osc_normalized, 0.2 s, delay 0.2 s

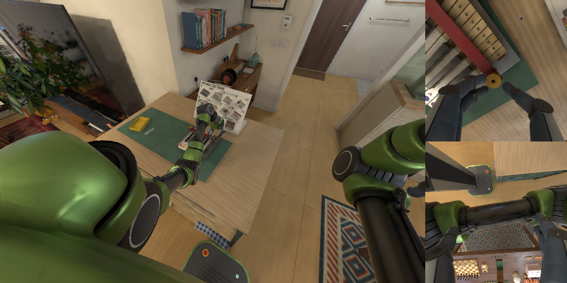R 269 -206 1447, 0 0 -100, 100 0 0, 126, tips 0 -75 146, 12 74 147, -12 74 147. L 685 348 976, -1 2 -100, 72 -69 -2, 24, tips 0 19 145, 12 -24 148, -12 -20 147. Base. Head 30 48. Camera 103 41 1663, 58 33 -75, 50 -87 0

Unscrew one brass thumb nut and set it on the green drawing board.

[0.003, -0.003, -0.001, 0.000, 0.000, 0.000, -1.00, 0.000, 0.000, 0.000, 0.000, 0.000, 0.000, 0.000, 0.000, 0.000, 0.052, 0.053, -0.006, -0.010, -0.011, -0.001, 0.69, 0.000, 0.000, 0.000, 0.000, 0.000, -0.002, 0.000, -0.008, -0.001, 0.000, 0.000, 0.000, 0.000, 0.000]
